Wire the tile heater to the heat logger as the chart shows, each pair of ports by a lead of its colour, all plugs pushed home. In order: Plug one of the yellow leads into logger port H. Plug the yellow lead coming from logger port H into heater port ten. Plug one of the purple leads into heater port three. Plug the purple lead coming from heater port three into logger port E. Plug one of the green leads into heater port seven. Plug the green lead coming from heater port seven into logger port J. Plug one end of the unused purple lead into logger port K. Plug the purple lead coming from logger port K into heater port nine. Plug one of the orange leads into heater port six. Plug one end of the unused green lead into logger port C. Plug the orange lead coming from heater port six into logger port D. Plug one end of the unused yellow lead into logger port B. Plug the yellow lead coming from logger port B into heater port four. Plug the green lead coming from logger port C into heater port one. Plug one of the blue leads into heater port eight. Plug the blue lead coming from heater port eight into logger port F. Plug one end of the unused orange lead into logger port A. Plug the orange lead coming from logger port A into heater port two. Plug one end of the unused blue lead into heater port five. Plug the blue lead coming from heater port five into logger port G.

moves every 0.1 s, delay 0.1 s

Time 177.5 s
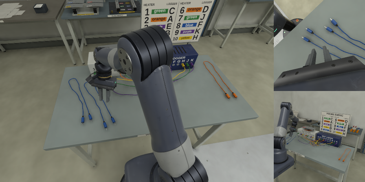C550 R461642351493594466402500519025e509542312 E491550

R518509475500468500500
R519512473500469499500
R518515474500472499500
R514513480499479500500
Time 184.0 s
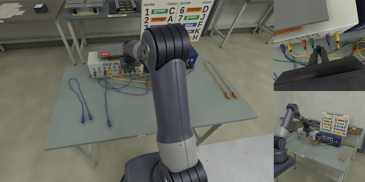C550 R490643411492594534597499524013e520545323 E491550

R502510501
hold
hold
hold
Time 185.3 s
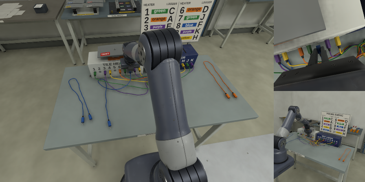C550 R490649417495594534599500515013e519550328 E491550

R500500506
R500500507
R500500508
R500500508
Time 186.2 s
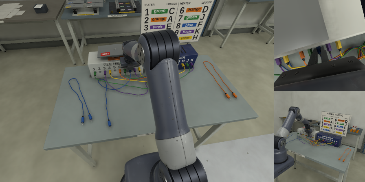C550 R490649419495594533599500515013e518552330 E491550

R499500510
R499500511
R501501501501500500500
hold
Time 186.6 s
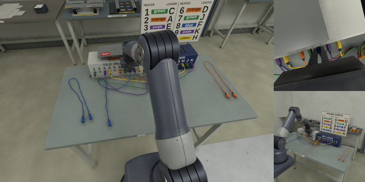C550 R490649419495594533599500515013e518552331 E491550

hold
R501501502501500501500
hold
hold
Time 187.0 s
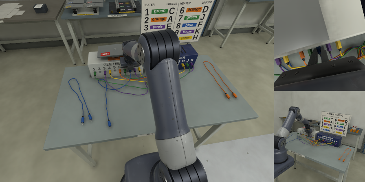C550 R490649419495594533599500515013e519551329 E491550

R501500500500500500500
hold
hold
hold
R501500499
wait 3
R501500499500500500510
R501500499500500500508
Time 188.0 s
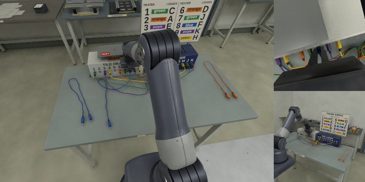C550 R490649418495594533599500515013e519551329 E491550

hold
hold
R502499499
R502492499502500500500
R502485496502497500500
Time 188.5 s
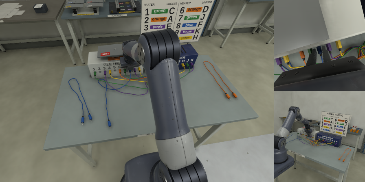C550 R490649418495594533599500515021e519551329 E491550

R501481487501487501500
R501483478500477501504
R499490474500471500500
R496498472499468500500
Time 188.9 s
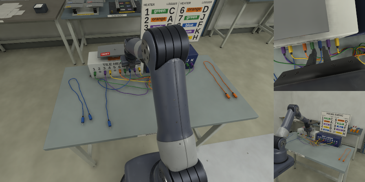C550 R490642415490593534596500528021e522545322 E491550

R493501472499467500500
R492500472500467500500
R491501471500467500500
R491501470500466501500
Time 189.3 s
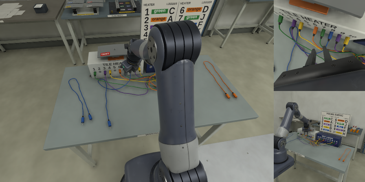C550 R487640403476594526572500569025e524541318 E491550

R491501471499467501500
R492500471500467500500
R492500471500467500500
R492501470500467500500
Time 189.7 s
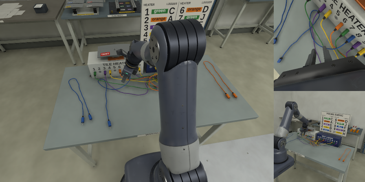C550 R482640388466594508523500597025e525539315 E491550

R492502470500467500500
R493501470499467500500
R494500471499467500500
R494500471500467501500
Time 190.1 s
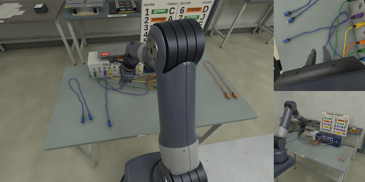C550 R478641375466594490473500596025e523539314 E491550

R494501471500467501500
R494501471500467500500
R494501472500468500500
R495502471499467500500
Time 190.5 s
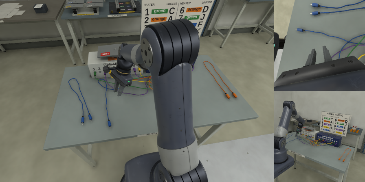C550 R475641364474594477433500575025e520538312 E491550

R495504469499467500500
R494506468500467500500
R493508468500467500500
R493510466500467500500
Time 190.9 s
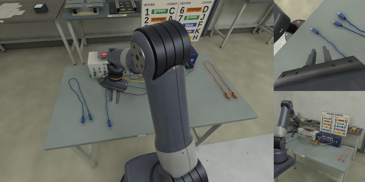C550 R472642349491594466404500527025e515538309 E491550

R493514465499469500500
R493515468499473501500
R494514476500481501500
R497510483500488500500
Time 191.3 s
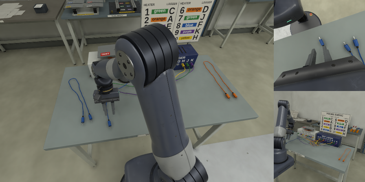C550 R468648335507593465402500480025e509538305 E491550

R500505492500495500500
hold
hold
R501501500
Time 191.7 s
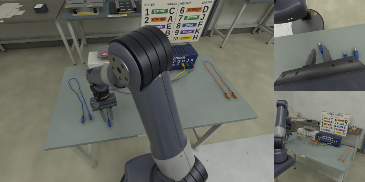C550 R467650330511593466405500469025e506538303 E491550

R500506500
R500512500501499500500
R500518499
R500522499501499501500
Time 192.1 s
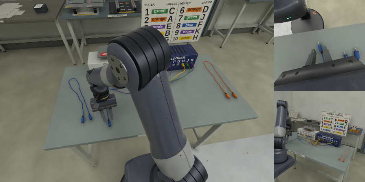C550 R467653330511594467405500469025e505539304 E491550

R501519499
R501514499
R501507500
hold
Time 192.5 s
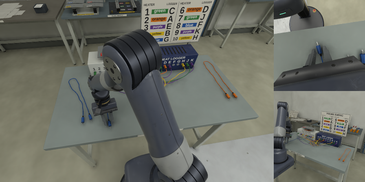C550 R466660330511594467405500468025e502542307 E491550

hold
R502501500500500500475
hold
hold
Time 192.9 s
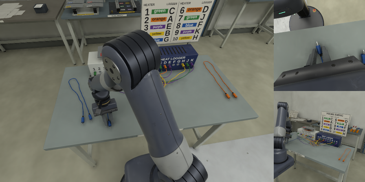C550 R466661330511594467405500468016e502542307 E491550

R501500499
hold
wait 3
R501492500500503500500
R502482501500508500500
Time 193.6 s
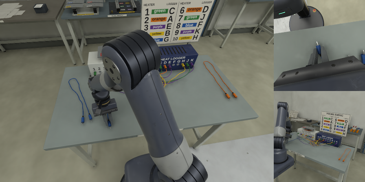C550 R466661330511594467405500468013e502542307 E491550

R507470506500517500500
R513463512500525500500
R522470520500530500500
R529483526500533500500
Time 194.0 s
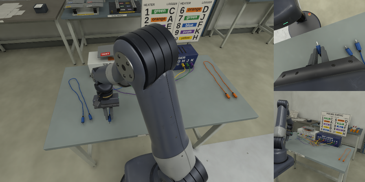C550 R469649333503594466400500492013e510537303 E491550

R533493531500534500500
R536497534500533500500
R536499535500533500500
R537499535500534500500
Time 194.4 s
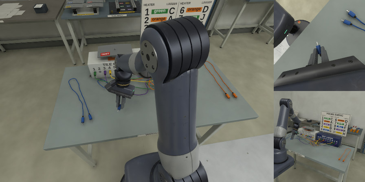C550 R483643346485594469409500542013e522534305 E491550

R536499534500533499500
R537499536501533499500
R537499536501533500500
R538499536500533500500
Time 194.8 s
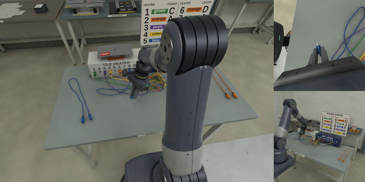C550 R499642362472594480442500582013e531535308 E491550

R538498536500534499500
R538498536500534499500
R538499536500533500500
R539499536501533500500
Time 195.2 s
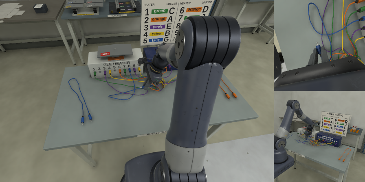C550 R513641376466594494484500599013e538536312 E491550

R539498535501533499500
R540498536500533499500
R541499537500534500500
R541499536500534500500
